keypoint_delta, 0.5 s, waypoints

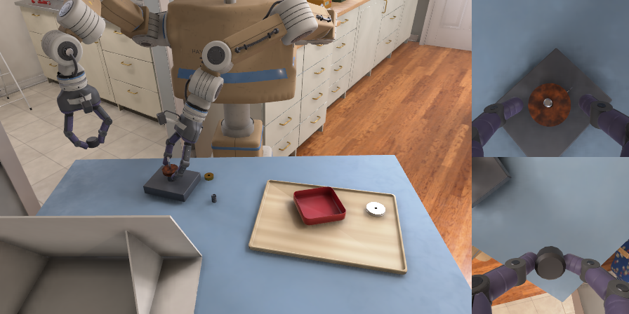R -382 458 768, 0 100 0, -84 0 -55, 22, tips 0 -20 145, 0 19 146. L -196 546 763, -46 86 -24, -46 0 89, 56, tips 0 37 146, 0 -35 147. Base. Camera 609, -3 56 83, 100 5 0

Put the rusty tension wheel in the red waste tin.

R500500500488500491512500507t500514494i500477490 L500500500505499490495499509t500495500i500505500 B500500500
